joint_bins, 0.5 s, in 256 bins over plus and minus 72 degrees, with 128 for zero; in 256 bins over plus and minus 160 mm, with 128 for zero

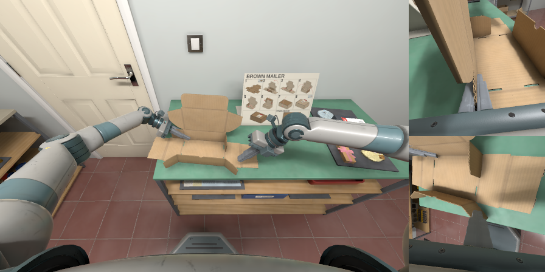R joints 71 59 -90 129 77 -56 75, 470 -162 106, 9 47 -88, -8 -87 -48, 0. L joints 59 33 -78 64 128 -61 -89, 663 93 20, -10 -82 -56, -99 10 2, 3. Torso joints 765. Base. Head 0 50. Camera 131 -1 666, 64 0 -77, 0 -100 0

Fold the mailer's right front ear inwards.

106 112 127 139 74 111 159 0 128 128 128 128 128 128 128 0 128 128 128 128 128 128
